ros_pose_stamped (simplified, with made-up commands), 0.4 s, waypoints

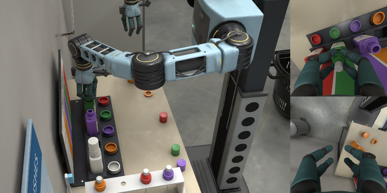R 337 -294 999, 0 0 -100, -32 95 0, 28, tips 19 -22 131, 19 22 131, -19 22 131, -19 -22 131. L 540 55 936, -1 0 -100, 26 97 0, 5, tips 19 10 130, 19 -10 130, -19 -10 130, -19 11 130. Base. Camera 460 1059 1789, -10 -75 -66, -99 13 0
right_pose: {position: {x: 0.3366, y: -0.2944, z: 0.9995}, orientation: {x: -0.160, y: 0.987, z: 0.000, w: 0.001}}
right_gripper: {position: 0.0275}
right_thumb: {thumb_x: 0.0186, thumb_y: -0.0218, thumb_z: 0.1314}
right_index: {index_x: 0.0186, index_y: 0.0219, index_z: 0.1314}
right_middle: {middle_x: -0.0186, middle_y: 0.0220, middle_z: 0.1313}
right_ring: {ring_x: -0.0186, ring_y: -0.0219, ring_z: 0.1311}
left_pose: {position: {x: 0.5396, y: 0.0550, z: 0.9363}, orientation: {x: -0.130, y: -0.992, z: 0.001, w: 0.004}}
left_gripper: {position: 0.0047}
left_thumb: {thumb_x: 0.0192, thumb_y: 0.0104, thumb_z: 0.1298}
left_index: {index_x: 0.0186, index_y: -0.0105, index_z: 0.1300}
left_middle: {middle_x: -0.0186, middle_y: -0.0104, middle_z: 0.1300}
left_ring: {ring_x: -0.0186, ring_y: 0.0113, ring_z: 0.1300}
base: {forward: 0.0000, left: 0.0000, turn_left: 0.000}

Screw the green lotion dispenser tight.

right_pose: {position: {x: 0.3365, y: -0.2946, z: 0.9994}, orientation: {x: -0.153, y: 0.988, z: 0.001, w: 0.002}}
right_gripper: {position: 0.0267}
right_thumb: {thumb_x: 0.0186, thumb_y: -0.0212, thumb_z: 0.1304}
right_index: {index_x: 0.0186, index_y: 0.0215, index_z: 0.1316}
right_middle: {middle_x: -0.0186, middle_y: 0.0224, middle_z: 0.1313}
right_ring: {ring_x: -0.0186, ring_y: -0.0225, ring_z: 0.1315}
left_pose: {position: {x: 0.5398, y: 0.0554, z: 0.9374}, orientation: {x: -0.586, y: -0.810, z: 0.002, w: 0.002}}
left_gripper: {position: 0.0000}
left_thumb: {thumb_x: 0.0187, thumb_y: 0.0027, thumb_z: 0.1265}
left_index: {index_x: 0.0186, index_y: 0.0025, index_z: 0.1243}
left_middle: {middle_x: -0.0186, middle_y: 0.0030, middle_z: 0.1243}
left_ring: {ring_x: -0.0186, ring_y: -0.0022, ring_z: 0.1241}
base: {forward: -0.0001, left: -0.0004, turn_left: 0.000}
